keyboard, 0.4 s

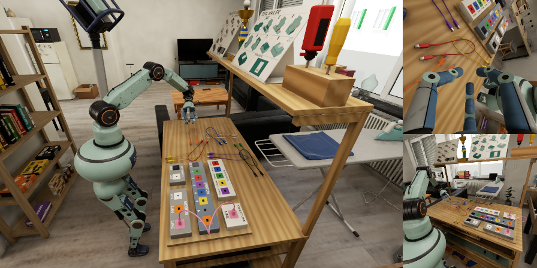R -81 593 1204, 6 64 -77, -90 -30 -33, 29, tips 0 -23 146, 19 11 147, -20 12 146. Base. Camera 1580, 0 50 87, 100 0 0

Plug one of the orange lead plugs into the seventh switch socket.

> d4 f67 w19 k4 q4 j4
